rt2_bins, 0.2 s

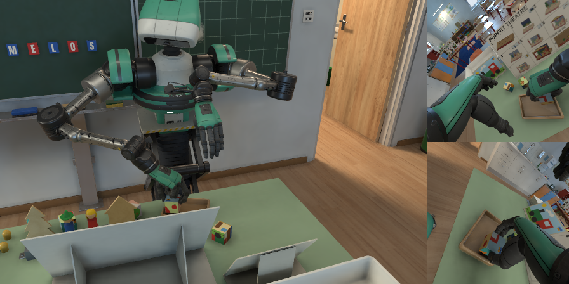R 474 -93 70, 0 2 -100, 36 93 2, 41, tips 16 20 124, 24 75 125, 6 75 125, -10 43 56, -22 42 51. L 469 13 249, 0 0 -100, -100 0 0, 96, tips 15 12 123, 21 -106 124, 4 -106 125, -13 -107 122, -28 -104 102. Camera 1440 -246 772, -85 26 -45, 28 96 1

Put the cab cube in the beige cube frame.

0 128 128 123 128 128 128 187 128 128 128 128 128 128 128 128 128 128 128 128 128 128 128 128 128 128 128 128 128 0 128 128 128 128 128 128 128 128 128 128 128 128 128 128 128
